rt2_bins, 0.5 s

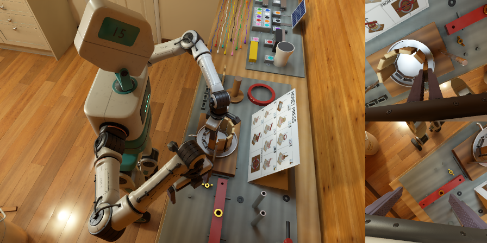R 360 -360 319, 0 0 -100, 79 61 0, 128. L 452 -46 193, 0 0 -100, -43 -90 0, 11. Base. Camera 365 -685 1178, -5 58 -81, 100 9 0

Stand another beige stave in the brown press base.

0 128 128 128 128 128 128 0 128 129 122 128 128 128 255 128 128 128
